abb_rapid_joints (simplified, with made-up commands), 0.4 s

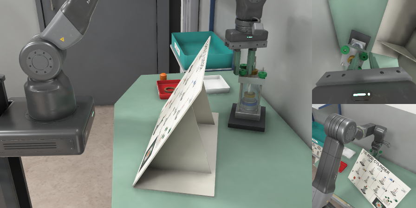R joints -5 44 67 0 70 -92, 647 -11 178, 0 0 -100, -99 -12 0, 28. Torso joints 502. Base. Camera 373 -956 531, 1 90 -44, 100 -2 -2
MoveAbsJ [-5.3,44.1,66.6,0.0,69.5,-91.7], v10, fine, tool0;
g_MoveTo 28.3;
Set_torso [502.2];
Set_base [0.0,0.0,0.0];

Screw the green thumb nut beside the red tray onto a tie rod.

MoveAbsJ [-5.4,43.9,67.0,-0.1,68.8,-145.9], v10, fine, tool0;
g_MoveTo 0.3;
Set_base [0.1,0.1,0.0];
